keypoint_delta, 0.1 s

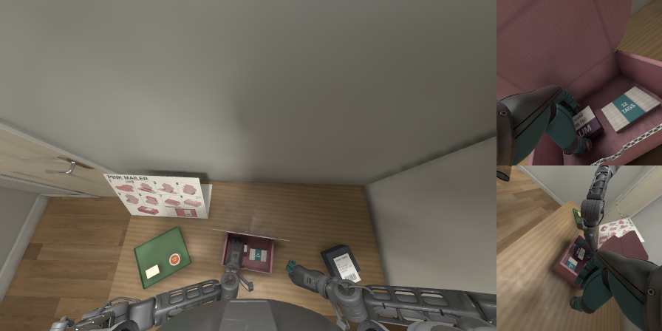R 203 777 -155, 10 99 12, -98 8 18, 25, tips 15 27 124, 20 67 125, 4 67 125, -13 68 122. L -41 921 -92, 0 100 1, -13 1 -99, 47, tips 15 -14 124, 21 -76 125, 4 -76 125, -13 -75 122. Base. Head 0 69. Camera 951, 0 93 36, 100 0 0

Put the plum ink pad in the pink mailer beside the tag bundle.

R500500500504500499496501501t500500500i500499499m500500500r500500500 L499508500502500515498500486t500479496i499513497m500505499r500503499 B500500500 E500500
